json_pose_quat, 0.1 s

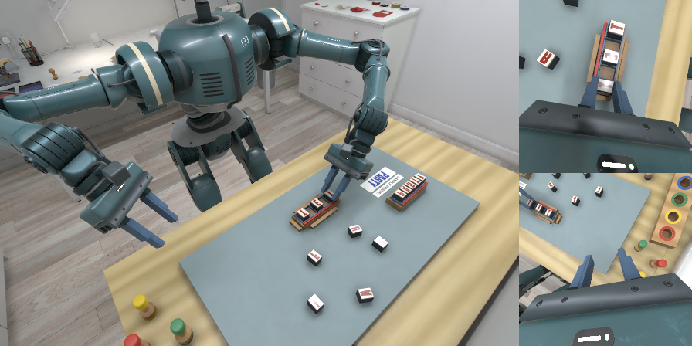R 428 -357 1007, 45 37 -81, 63 -77 0, 45. L 484 55 858, 0 -53 -85, -100 0 0, 26. Base. Camera 774 -378 1406, -60 42 -69, 61 79 -6
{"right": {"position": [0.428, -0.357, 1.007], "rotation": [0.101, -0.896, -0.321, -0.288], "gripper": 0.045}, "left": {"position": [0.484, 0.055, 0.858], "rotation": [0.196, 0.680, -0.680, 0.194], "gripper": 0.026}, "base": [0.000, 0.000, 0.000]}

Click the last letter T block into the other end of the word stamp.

{"left": {"position": [0.483, 0.054, 0.857], "rotation": [0.197, 0.679, -0.680, 0.195], "gripper": 0.045}}
